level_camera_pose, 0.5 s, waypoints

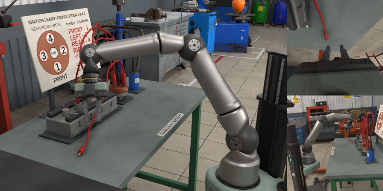R -178 458 1008, 4 90 -43, 100 -6 -4, 31. Base. Camera 1397, 0 35 94, 100 0 0
R456615502504590457600494496031 B500500500

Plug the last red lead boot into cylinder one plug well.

R446632496494588453599500487031
